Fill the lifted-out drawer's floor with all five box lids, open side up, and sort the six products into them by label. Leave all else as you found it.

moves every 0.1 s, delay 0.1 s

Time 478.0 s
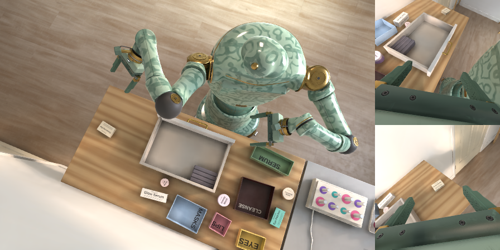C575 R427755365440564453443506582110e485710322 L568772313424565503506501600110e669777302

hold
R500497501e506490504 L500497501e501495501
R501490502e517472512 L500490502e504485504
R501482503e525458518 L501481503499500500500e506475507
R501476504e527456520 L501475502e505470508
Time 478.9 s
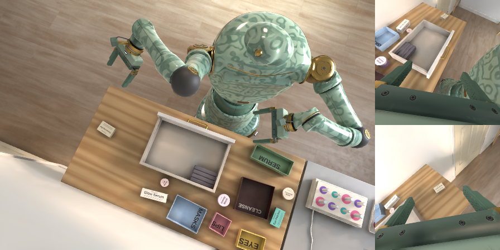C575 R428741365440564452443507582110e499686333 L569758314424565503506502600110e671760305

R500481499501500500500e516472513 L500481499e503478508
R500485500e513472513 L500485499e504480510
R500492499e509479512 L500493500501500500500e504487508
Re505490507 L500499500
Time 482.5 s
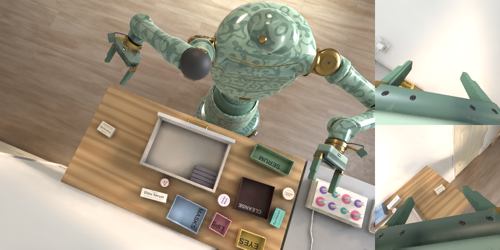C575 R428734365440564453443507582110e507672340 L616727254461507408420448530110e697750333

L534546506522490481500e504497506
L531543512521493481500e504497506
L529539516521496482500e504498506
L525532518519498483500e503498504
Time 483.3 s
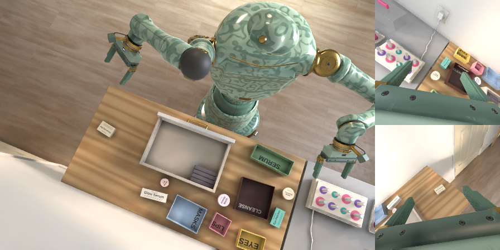C575 R428734365440564453443507582110e507672340 L639758265492567426401488499110e701748339

L510510512509502492500e501499501
L507507509506502494500e501499501
L505504506504502496500e501500501
hold
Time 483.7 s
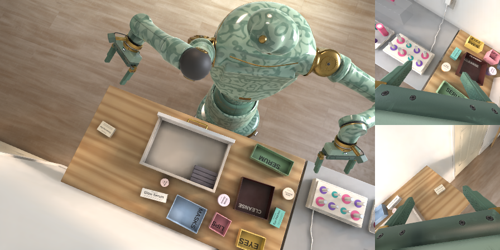C575 R428734365440564453443507582110e507672340 L643762270498576435400499502110e702747340

L501500501
hold
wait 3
R499499502501499501500
R498499503503498503500
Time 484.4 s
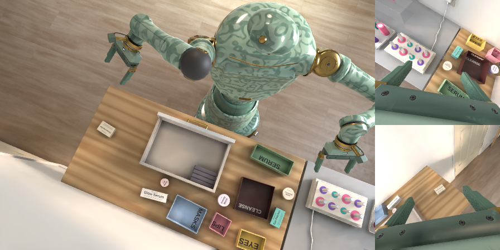C575 R428734365440564453443506582110e507672340 L644762270498577436400500502110e702747340

R497498505505497505500
R496497506508496507500e495508491
R495496508510495508500e493511488
R494495509512494510500e492511488
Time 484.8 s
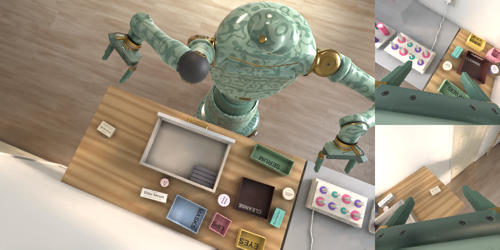C575 R426733366437563455439496579110e505673338 L644762270498577436400500502110e702747340

R493494511515492512500e490513487
R492491513519491514500e490515486
R492489514522490516500e490518485
R492487514525489518500e489520485
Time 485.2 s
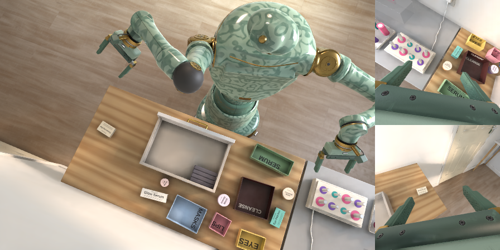C575 R423730372429561463434462565110e501679333 L644762270498577436400500502110e702747340

R492485514528488518500e487523484
R492481514532486519500e485525484
R493478514537485520500e484528485
R495475512541485520500e484531486
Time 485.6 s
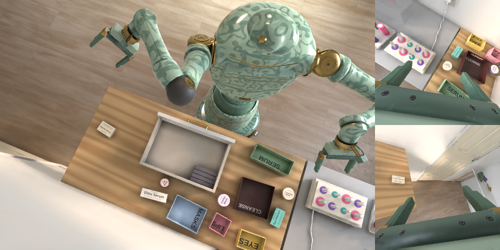C575 R420722378419553475442423524110e496689326 L644762270498577436400500502110e702747340

R496472509544484520500e484532486
R498470505550483521500e483537487
R500468501554483520500e484538488
R502467496557484519500e485539491
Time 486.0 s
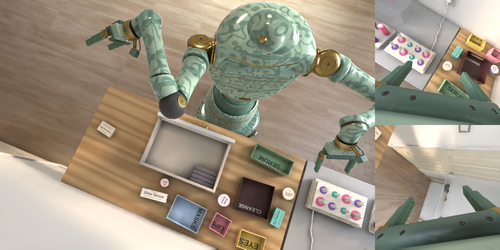C575 R419710381409540487471417452110e489703320 L644762270498577436400500502110e702747340

R504467490561484518500e484541494
R506467483566484518500e483543497
R508469478568485517500e484542500
R511473473571486516500e484542503
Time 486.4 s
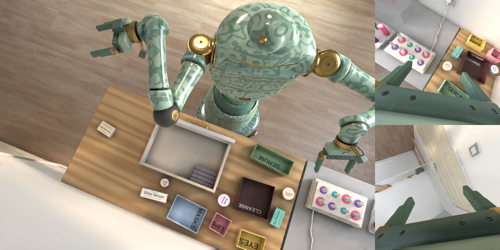C575 R421697376403524494501478402110e482721317 L644762270498577436400500502110e702747340

R513477466574488516500
R514483460576489515500
R515489456578491515500
R515496454579492515500
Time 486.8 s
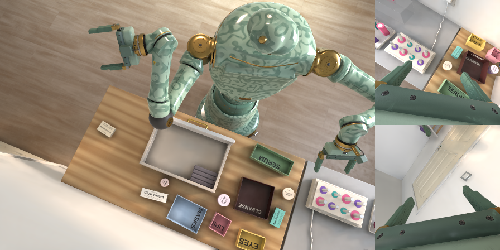C575 R427687359400506493509588453110e475739320 L644762270498577436400500502110e702747340

R516503453578493514500
R516510452578494515500
R516517453576495515500
R517523453576495516500
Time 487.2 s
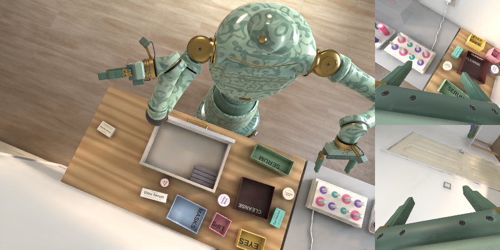C575 R434690338401497485488575565110e469757328 L644762270498577436400500502110e702747340

R520527444577492520500
R528531423573482525500
R537537405556470523500e480512530
R543545404534462510500e477500527
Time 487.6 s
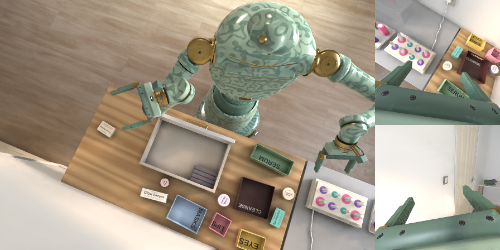C575 R445702309408493462465471589110e463769339 L644762270498577436400500502110e702747340

R546556414522460496500e477492524
R545565435516465485500e479489522
R542572454516472478500e480488521
R537573471517478475500e482487519
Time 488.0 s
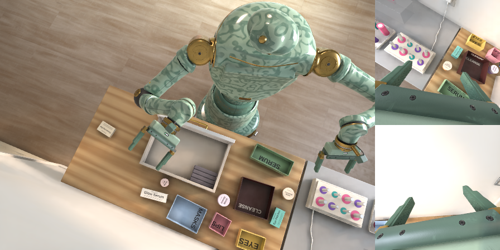C575 R463729276440519423426452546110e454767349 L644762270498577436400500502110e702747340

R532571486518484474500e484487518
R526565497517490474500e486488517
R521554504515495476500e488488515
R517546509514497478500e490490513
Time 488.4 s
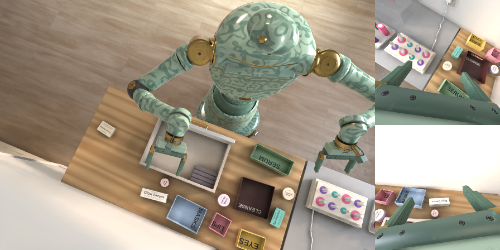C575 R473756270465553422407471522110e447762357 L644762270498577436400500502110e702747340

R513537510513499482500e492492511
R509529510510501485500e495493508
R507519508507502489500e496495506
R504512506505501493500e498497503
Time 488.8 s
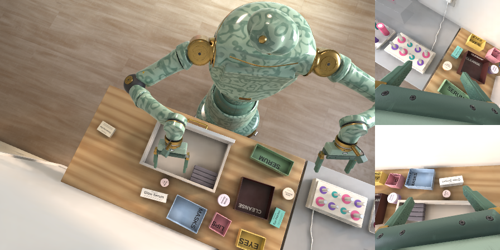C575 R479775275485574434402496519110e444759362 L644762270498577436400500502110e702747340

R502505503
hold
hold
hold
hold
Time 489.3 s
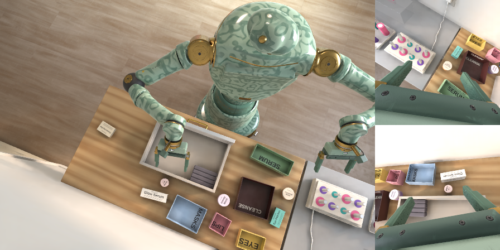C575 R480777276487576437402500519110e443758363 L644762270498577436400500502110e702747340

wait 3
R499506491501501500460
R499515481503503499460
R499524471504505499460
R499529466505507499460
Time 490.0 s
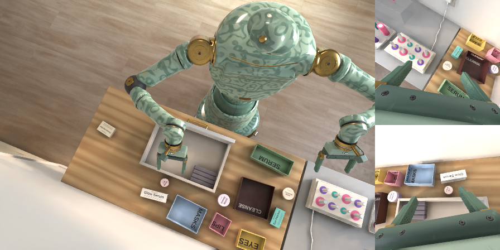C575 R480779273487577438402500521092e445761359 L644762271498577436400500502110e702747340

R498531464506508499460
R498531464506508499483
R498531463505508499500
R499531464505508499500
